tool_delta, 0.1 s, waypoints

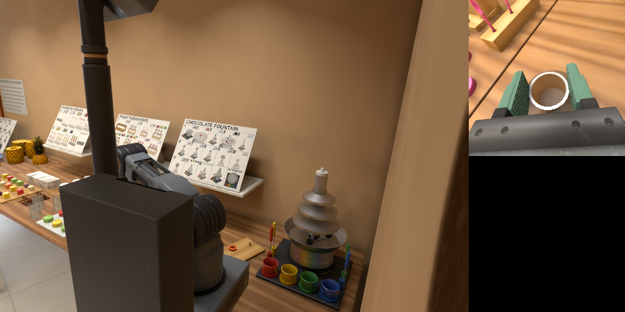R -371 666 1050, -1 34 94, 100 0 1, 50. Base. Camera 727, 1 28 96, 100 -4 0

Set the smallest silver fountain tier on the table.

R500500500500500500522 B500500500
